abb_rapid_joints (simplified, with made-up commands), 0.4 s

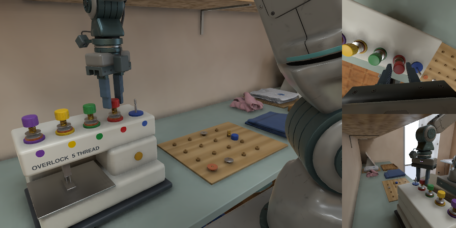R joints -46 21 -35 105 14 58 154, 506 145 255, 1 1 -100, 52 -85 -1, 36. Torso joints 537. Base. Camera -44 329 418, 79 -51 -34, -55 -83 -2
MoveAbsJ [-45.7,20.9,-34.6,105.1,14.4,57.8,153.8], v10, fine, tool0;
g_MoveTo 36.5;
Set_torso [537.2];
Set_base [0.0,0.0,0.0];

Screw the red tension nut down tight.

MoveAbsJ [-40.8,20.1,-28.5,104.8,11.8,58.1,127.4], v80, fine, tool0;
Set_base [-0.1,0.0,0.0];
